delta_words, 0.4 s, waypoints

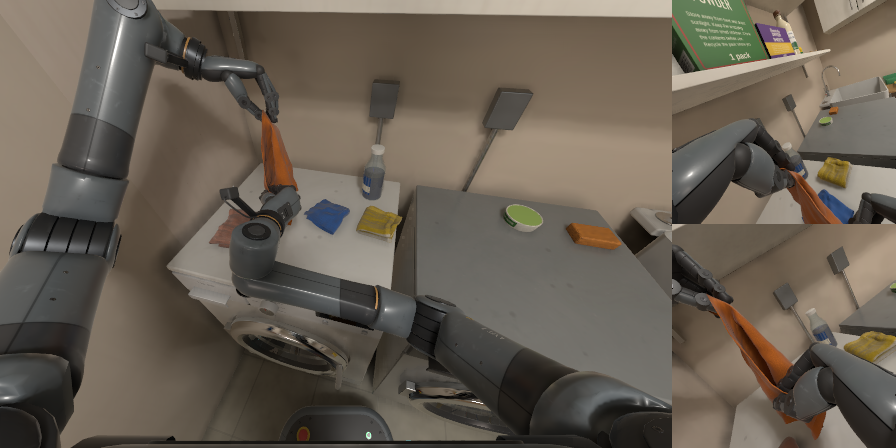R -161 342 441, -56 34 76, 81 0 59, 0, tips 17 39 124, 24 50 125, 6 48 125, -13 48 121. L -143 184 496, 41 91 -8, -82 33 -46, 0, tips 16 -38 124, 24 -52 125, 6 -51 125, -13 -47 121. Base. Head 0 46. Camera 1365, 0 72 70, 100 0 0

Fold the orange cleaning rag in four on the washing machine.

R right 2 away 1t503527488i499483492m500492495r500501500 L right 0t505470487i498519491m500509495r499499500 B500500500
